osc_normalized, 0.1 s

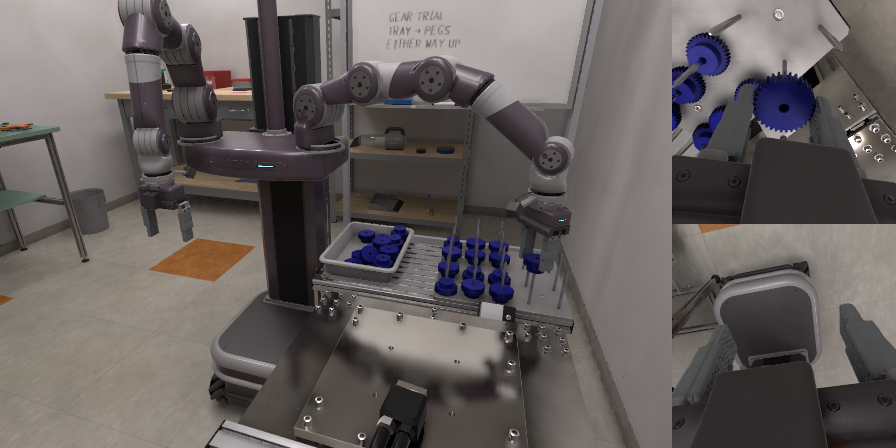R 333 -106 131, 0 0 -100, 0 -100 0, 94. L 189 727 116, -1 2 -100, 82 57 0, 51. Base. Camera 1045 582 524, -87 -31 -39, -33 94 -2

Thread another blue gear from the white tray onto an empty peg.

[0.000, 0.000, 0.000, 0.000, 0.000, 0.000, -1.00, 0.001, 0.000, -0.108, 0.000, 0.000, 0.000, 0.10, 0.000, 0.000, 0.000]
